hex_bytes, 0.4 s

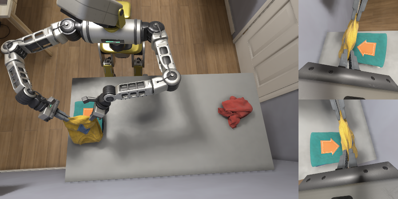R -395 900 136, 59 72 -36, 4 -47 -88, 6. L -266 898 142, -56 72 -41, -5 47 88, 7. Base. Camera 1902, 4 96 26, 100 -4 0

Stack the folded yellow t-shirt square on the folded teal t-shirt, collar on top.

7D067B8467A67F87C1F637C29888438637F484EF69800800800
